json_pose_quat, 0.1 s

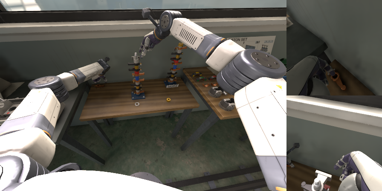R 690 150 345, -17 47 -87, 94 34 0, 45, tips 15 6 125, 15 88 126, 7 43 74, -10 40 66, -21 39 59. L 702 507 72, 25 0 -97, 2 -100 0, 38, tips 15 -11 125, 15 -83 125, 6 -44 74, -10 -40 66, -22 -39 60. Base. Head 12 46. Camera 129 17 578, 68 15 -72, 21 -98 0
{"right": {"position": [0.690, 0.150, 0.345], "rotation": [0.212, -0.555, -0.791, -0.149], "gripper": 0.045, "thumb": [0.015, 0.006, 0.125], "index": [0.015, 0.088, 0.126], "middle": [0.007, 0.043, 0.074], "ring": [-0.010, 0.040, 0.066], "little": [-0.021, 0.039, 0.059]}, "left": {"position": [0.702, 0.507, 0.072], "rotation": [0.000, -0.992, -0.011, -0.127], "gripper": 0.038, "thumb": [0.015, -0.011, 0.125], "index": [0.015, -0.083, 0.125], "middle": [0.006, -0.044, 0.074], "ring": [-0.010, -0.040, 0.066], "little": [-0.022, -0.039, 0.060]}, "base": [0.000, 0.000, 0.000], "head": [0.213, 0.803]}

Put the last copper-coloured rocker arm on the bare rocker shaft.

{"right": {"position": [0.689, 0.150, 0.345]}, "left": {"position": [0.698, 0.517, 0.055], "rotation": [-0.001, -0.992, -0.014, -0.128], "middle": [0.006, -0.044, 0.073], "ring": [-0.010, -0.040, 0.065], "little": [-0.021, -0.039, 0.060]}, "head": [0.215, 0.803]}
